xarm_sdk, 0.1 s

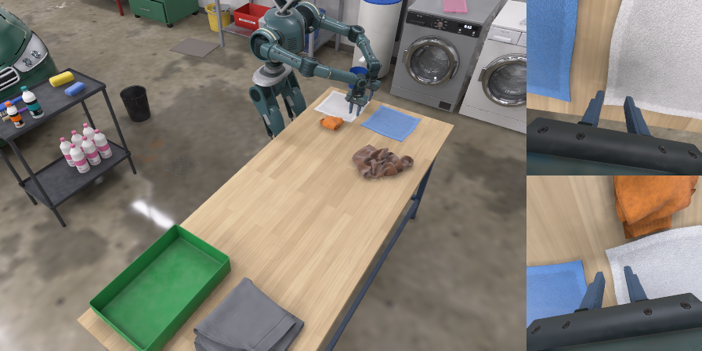R 556 -68 53, -4 1 -100, -100 -1 4, 33. L 546 110 53, -6 -1 -100, -100 -1 6, 34. Base. Camera 1280 -1814 1350, -45 56 -69, 80 60 -4
right.set_servo_cartesian([556.4, -68.0, 53.0, 177.4, 0.5, -89.7])
right.set_gripper_position(255)
left.set_servo_cartesian([545.6, 110.4, 52.8, 176.8, -0.6, -89.6])
left.set_gripper_position(264)
base.move(0.0, 0.0, 0.0)

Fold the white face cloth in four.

right.set_servo_cartesian([554.4, -69.0, 43.0, 177.5, 0.5, -89.6])
left.set_servo_cartesian([546.6, 111.4, 42.8, 176.8, -0.6, -89.6])
base.move(0.0, -0.2, 0.0)
